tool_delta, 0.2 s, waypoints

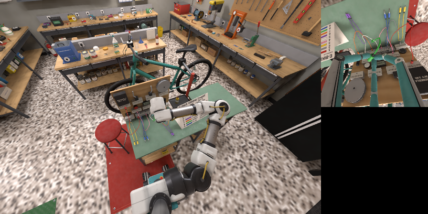R -53 742 480, -12 92 38, -92 -25 31, 6, tips 0 -20 198, 4 1 200, -4 1 200. Base. Camera 1165, -1 80 59, 100 1 0

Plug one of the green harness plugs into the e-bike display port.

R480520450493488460510t500511497i482491492m519490491 B500500500
